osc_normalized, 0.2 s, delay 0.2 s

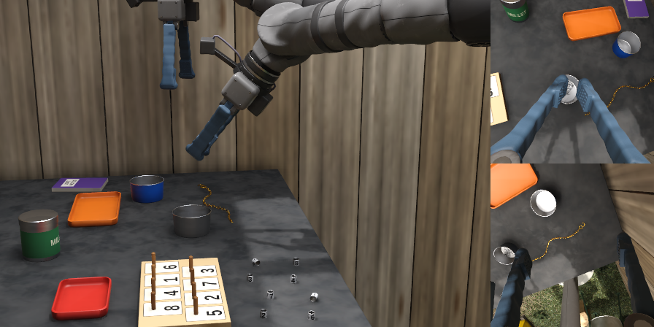R 614 -527 238, 0 0 -100, -50 -87 0, 124. L 647 -263 157, 48 -39 -78, -60 -80 4, 14. Camera 977 886 459, -33 -91 -27, -94 34 -1

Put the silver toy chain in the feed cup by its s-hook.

[0.000, 0.000, 0.000, 0.000, 0.000, 0.000, -1.00, 0.003, -0.001, 0.002, 0.000, 0.000, 0.000, 0.77]
